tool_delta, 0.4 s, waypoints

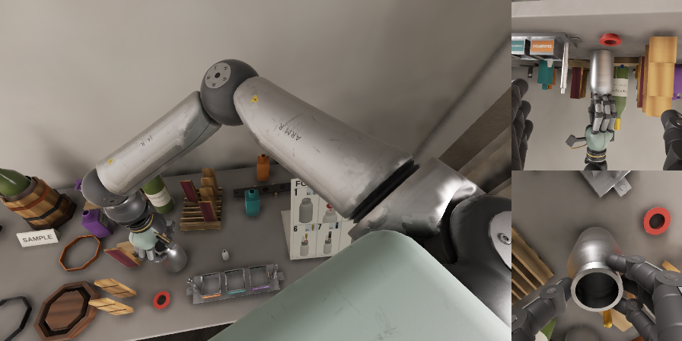R -272 638 247, 1 100 0, -45 1 -89, 41, tips 0 -30 144, 23 18 147, 0 29 146, -23 18 147. L -271 639 -29, 5 39 92, -100 0 6, 126, tips 0 76 145, 23 -74 147, 0 -74 147, -23 -74 147. Base. Head -30 50. Camera 785, 0 77 64, 100 0 0

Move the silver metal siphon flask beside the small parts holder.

R500501500500500500504t500497500i500503500m500503500r500503500 L500500500 B500500500
